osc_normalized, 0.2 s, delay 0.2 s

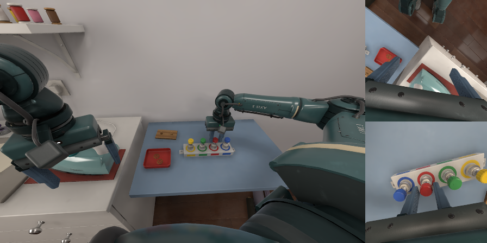R 387 -370 85, 1 0 -100, 45 89 0, 32. L 343 75 247, 0 0 -100, 0 100 0, 110. Base. Camera 106 -41 499, 70 -38 -61, -48 -88 0

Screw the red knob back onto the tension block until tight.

[0.000, 0.000, 0.000, 0.000, 0.000, 0.000, 0.70, 0.000, 0.000, 0.000, 0.000, 0.000, 0.000, -1.00, 0.000, 0.000, 0.000]
